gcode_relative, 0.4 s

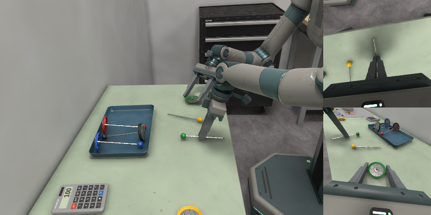R 608 110 23, 45 69 -58, 84 -54 0, 67. L 547 383 19, 32 2 -95, -7 100 0, 4. Camera 508 1147 609, 20 -83 -52, -98 -19 -7

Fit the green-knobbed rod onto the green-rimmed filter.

T1 G91 G1 X-24.7 Y3.7 Z55.8 A0.9 B-13.0 C12.1 S56.7
T2 G91 G1 X-5.3 Y-19.1 Z56.0 A-11.7 B1.4 C14.5 S0.0
